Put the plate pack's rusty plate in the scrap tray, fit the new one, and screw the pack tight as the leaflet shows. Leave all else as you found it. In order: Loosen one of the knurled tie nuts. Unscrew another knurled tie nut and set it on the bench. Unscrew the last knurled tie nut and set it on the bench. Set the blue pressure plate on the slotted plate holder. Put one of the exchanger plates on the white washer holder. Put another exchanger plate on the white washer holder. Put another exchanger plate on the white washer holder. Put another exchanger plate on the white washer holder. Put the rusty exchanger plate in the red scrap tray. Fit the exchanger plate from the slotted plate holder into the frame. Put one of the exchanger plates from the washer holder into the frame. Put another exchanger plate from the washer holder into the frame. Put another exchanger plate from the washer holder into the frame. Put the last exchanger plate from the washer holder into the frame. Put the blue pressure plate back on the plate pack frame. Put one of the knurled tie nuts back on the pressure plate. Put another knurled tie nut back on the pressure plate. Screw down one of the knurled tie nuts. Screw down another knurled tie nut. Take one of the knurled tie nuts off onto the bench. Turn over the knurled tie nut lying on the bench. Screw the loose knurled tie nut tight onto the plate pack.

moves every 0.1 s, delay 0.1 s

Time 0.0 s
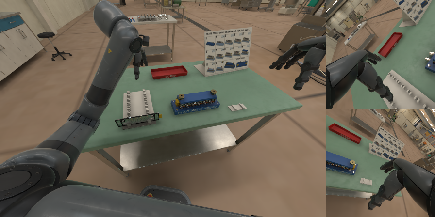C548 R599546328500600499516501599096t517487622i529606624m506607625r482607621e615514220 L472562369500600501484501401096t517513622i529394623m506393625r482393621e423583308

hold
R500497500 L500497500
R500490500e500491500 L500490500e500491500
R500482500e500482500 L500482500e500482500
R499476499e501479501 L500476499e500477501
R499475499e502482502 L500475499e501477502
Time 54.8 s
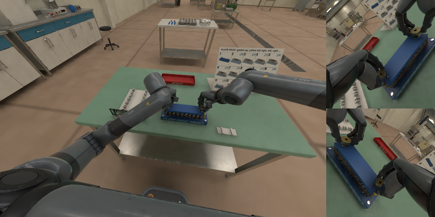C548 R553608348499600502482498598023t516525623i525564625m506565624r486560621e617533263 L507607357501600501451502413023t517475623i525436625m506436624r486440621e425601295

hold
L501499501
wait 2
R501499501
R501496501
R501494501
R501494501
R501495501
R500498500t503513497i499491497m500497498
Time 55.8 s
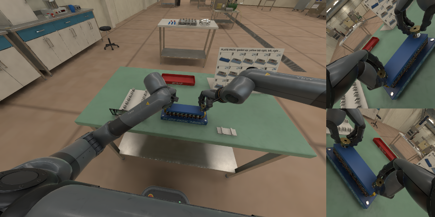C548 R553606348500600502482498598023t516525623i525564625m506565624r486560621e617532262 L507607357501600501451502413023t516475624i525436625m506437624r486440621e425601295

hold
hold
Ri499491498m500497499
Lt504481495
L500500500
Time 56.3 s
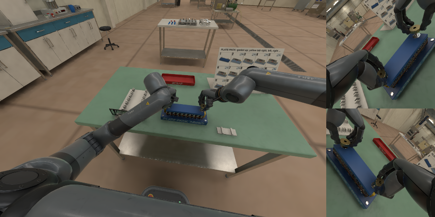C548 R553605348500600502482498598024t517525623i525565625m506565624r486560621e617532262 L507607357501600501451502413023t517475624i525436625m506437624r486440621e425601295

hold
hold
hold
L500500500
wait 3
Lt503482495m500503499
Lt502492498i500505498m500501499
L501499501t500501500i500499500m500499500
Lr500499500
Lt500501500i500498500m500498500r500498500
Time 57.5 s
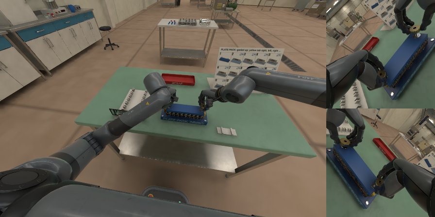C548 R553605348500600502482498598024t517525623i525565625m506565624r486560621e617532262 L507607357501600502451502413026t517478624i525434625m506436624r486439621e425601294

Lt500501500i500498500m500497500r500497500
Lt500502500i500496500m500496500r500496500
Lt500507500i501490500m500490501r499487500
Lt501512500i501486500m500485501r499486500
Lt500515500i502483500m500482501r498481500
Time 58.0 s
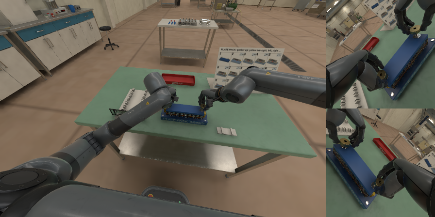C548 R553605348499600502482498598024t517525623i525565625m506565624r486560621e617532262 L507606357501600502451502413044t517485624i526424625m506425625r485427621e425601294

Lt500510500m500487500r499485500
hold
hold
hold
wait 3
L501499503
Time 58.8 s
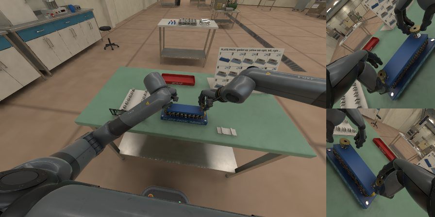C548 R553605348499600502482498598024t517525623i525565625m506565624r486560621e617532262 L507606357501600502451502413066t517495624i527413625m506412625r484412621e425601294

L504499507
L512499510
L522500511
L523500513
L517500516t500496500
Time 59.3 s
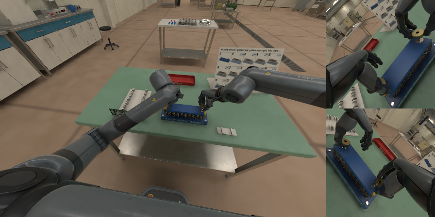C548 R553605348500600502482498598024t517525623i525565625m506565624r486560621e617532262 L515606362501600501451501413071t517500623i527413625m506412625r484412621e432599299

L506499520t500493500
L494500522t499492500
L483500517t497493500
L476501507t496498500
L477500496t496502500
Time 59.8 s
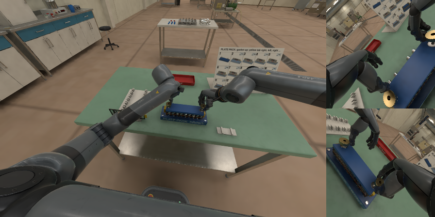C548 R553606348499600502482498598024t517525623i525565625m506565624r486560621e617532262 L511606370501600501451502413060t517488623i527413625m506412625r484412621e431596301

L483500486t498505500
L494500480t499506500
L506500479t501505500
L516500484t503503500
L522499493t504500500
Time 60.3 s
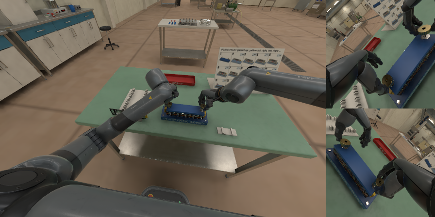C548 R553605348500600502482498598024t517525623i525565625m506565624r486560621e617532262 L510606362501600502451502413070t513499623i527413625m506412625r484412621e429600297

R501500500 L523499504t504496501
L517500514t503494501
L506500520t501494501
L493500521
L483500515t498497500
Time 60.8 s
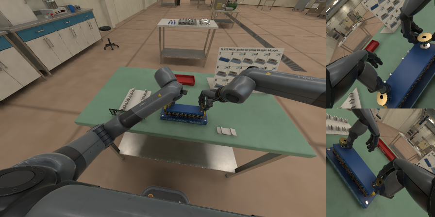C548 R553605348499600502482498598024t517525623i525565625m506565624r486560621e616532262 L516606368501600501451501413064t520492624i527413625m506412625r484412621e434597301

L477500506t497500499
L478500496t497503499
L484500486t497506499
L494500480t499508500
L506500478t501507500
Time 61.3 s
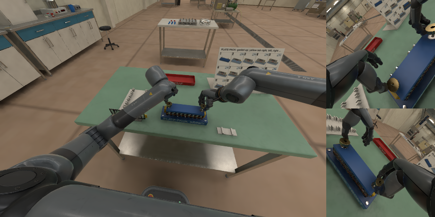C548 R553605348500600502482498598024t517525623i525565625m506565624r486560621e617532262 L507606366501600502451502413064t514493623i527413625m506412625r484412621e428599298

L508500481t503505500
L503499486i500501500m500501500
L497500488t502498500i499506500m500506500r500506500
L493501488i499511500m500512500r501511500
R499499500 L494501490t500494501i500501500m500501500r500506500
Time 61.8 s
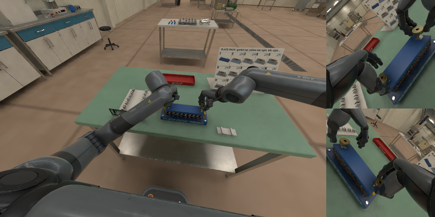C548 R553605348499600502482498598024t517525623i525565625m506565624r486560621e617532262 L508606358501600502451502413062t517497623i527418625m506418625r484418621e426601295

L497500495t501485500i500503499m500501499r500504500
Lt500493500i500504500m500504500r500503500
L500500501500500500500t500496500m500506500r500504500
Lt500495500i499509500m500509500r501508500
Lt500489500i499512500m500512500r501512500
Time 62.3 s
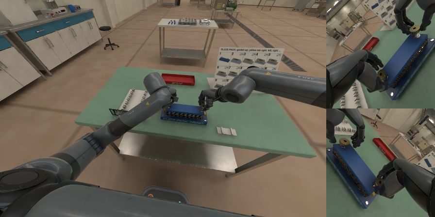C548 R553605348499600502482498598024t517525623i525565625m506565624r486560621e617532262 L507607357501600502451502413045t517486624i526425625m506424624r485425621e426602294

Lt500489500i499512500m500512500r501513500
Lt500489500i499511500m500512500r501506499
Lt500490500i499505500m500505500r501506499
Lt500499499i500503499m500500499r500505500
Lt501491498i500506498m500501499
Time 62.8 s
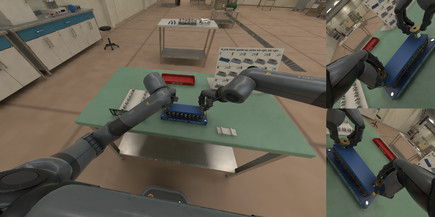C548 R553605348499600502482498598024t517525623i525565625m506565624r486560621e617532262 L507606357501600502451502413025t516477624i525435625m506436625r486439621e426602294

Lt502484495i499511496m500504498
Lt502480495i499512496m500505498
hold
Lt503480495i499514496m500507498r500502500
hold
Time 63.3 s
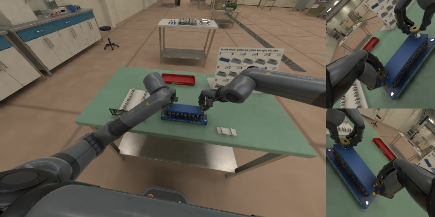C548 R553605348499600502482498598024t517525623i525565625m506565624r486560621e617532262 L507607357501600502451502413023t516475623i525436625m506437624r486442621e426602294

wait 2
L500499499
L500497499e498497502
L500495500
L500494500
L500495499
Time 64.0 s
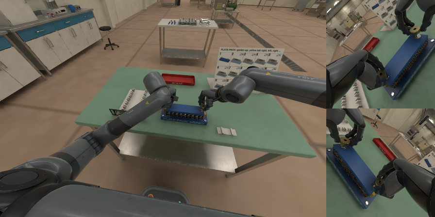C548 R553605348500600502482498598024t517525623i525565625m506565624r486560621e617532262 L507605357501600502451502413023t516475624i525436625m506437625r487443621e425601295

hold
L500498500
L500499500
hold
Le496497502
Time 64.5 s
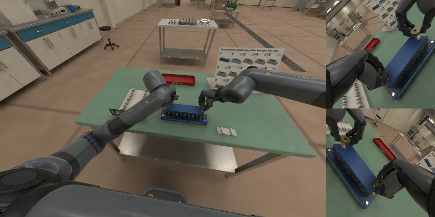C548 R553606348499600502482498598024t517525623i525565625m506565624r486560621e617532262 L507604357501600502451502413023t516475624i525436625m506437625r487443621e426601295

Ri499490497 Le483484510
L500499500e472470517
L500499500e470462519
Le472458518
Lt505480495m500506498e477456517
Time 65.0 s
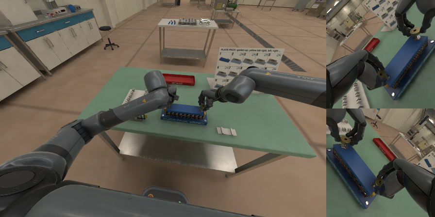C548 R553606348500600502482498598024t517525623i525565625m506565624r486560621e617532262 L507604356501600502451502413023t516475624i525436625m506437625r487443621e414585303

Le480455514
Le484454512
Le487454510
Le492454509
Le495455507
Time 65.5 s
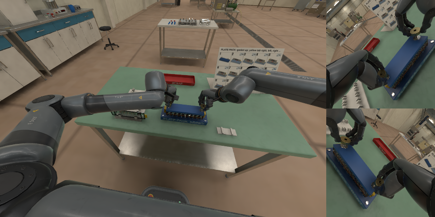C548 R553605348500600502482498598024t517525623i525565625m506565624r486560621e617532262 L507604356501600502451502413023t518476624i525436625m506438625r487443621e406560310

L500500500e498457505
Lt502480494m500505498e501460504
Le505459503
Le507462502
Le507461500
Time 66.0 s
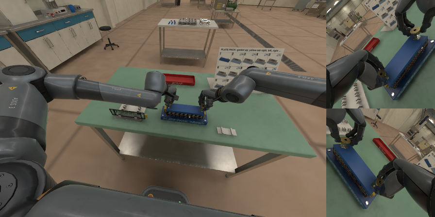C548 R553606348500600502482498598024t517525623i525565625m506565624r486560621e617532262 L507605357501600501451502413022t517475623i525435625m506438625r487443621e407539312

Le509463499
Le511463498
Le513468498
hold
Rt501512498m500497500
